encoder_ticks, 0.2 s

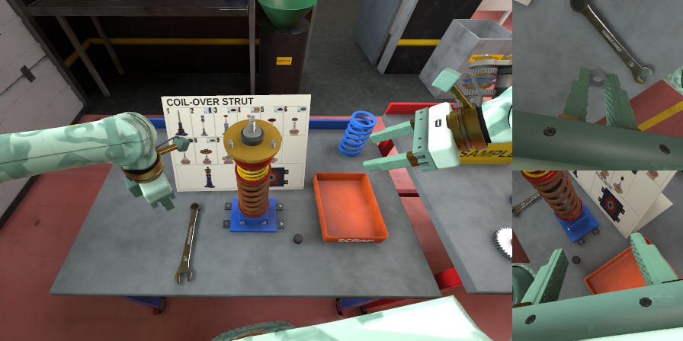R joints 91 96 -91 131 118 -49 -17, 400 -294 314, 41 57 -71, 82 -58 1, 70. L joints 88 37 -99 107 106 -94 34, 445 149 173, 0 0 -100, -92 -40 0, 18. Torso joints 317. Base. Head -10 53. Camera 147 -13 644, 59 -11 -80, -17 -98 0
3087,3146,1009,3544,3394,1492,1855,70,3052,2471,920,3270,3253,983,2433,18,317,0,0,2048,1934,2650

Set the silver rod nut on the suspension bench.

3087,3146,1009,3544,3394,1492,1855,70,2997,2490,925,3256,3190,1012,2293,0,317,0,0,2048,1935,2651
